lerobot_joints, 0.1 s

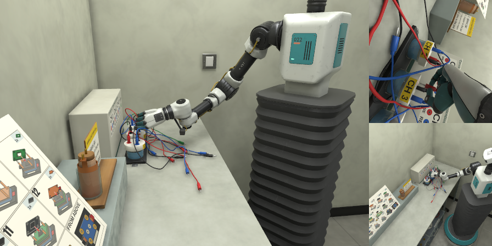R joints -15 38 89 -50 -30 20, 432 -548 112, 31 -89 -34, 95 32 3, 0, tips 18 35 106, 19 55 108, 7 45 62, -10 44 56, -22 42 50. Torso joints 452. Base. Camera 1097 370 512, -69 -65 -33, -68 73 0
{"j1.pos": -15.0, "j2.pos": 38.4, "j3.pos": 89.0, "j4.pos": -49.8, "j5.pos": -30.5, "j6.pos": 20.0, "grip.pos": 0, "thumb_x.pos": 17.8, "thumb_y.pos": 35.1, "thumb_z.pos": 106.3, "index_x.pos": 18.6, "index_y.pos": 55.2, "index_z.pos": 108.1, "middle_x.pos": 6.7, "middle_y.pos": 45.4, "middle_z.pos": 61.9, "ring_x.pos": -10.2, "ring_y.pos": 43.7, "ring_z.pos": 55.7, "little_x.pos": -22.1, "little_y.pos": 41.8, "little_z.pos": 50.4, "t1.pos": 452.1, "forward.pos": 0.0, "left.pos": 0.0, "turn_left.pos": 0.0}

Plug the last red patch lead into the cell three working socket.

{"j1.pos": -14.7, "j2.pos": 37.8, "j3.pos": 88.1, "j4.pos": -52.1, "j5.pos": -30.1, "j6.pos": 21.6, "grip.pos": 0, "thumb_x.pos": 19.2, "thumb_y.pos": 47.5, "thumb_z.pos": 100.0, "index_x.pos": 21.7, "index_y.pos": 43.1, "index_z.pos": 100.7, "middle_x.pos": 6.7, "middle_y.pos": 45.1, "middle_z.pos": 61.7, "ring_x.pos": -10.3, "ring_y.pos": 43.9, "ring_z.pos": 55.5, "little_x.pos": -21.7, "little_y.pos": 41.7, "little_z.pos": 50.6, "t1.pos": 452.1, "forward.pos": 0.1, "left.pos": 0.1, "turn_left.pos": 0.0}
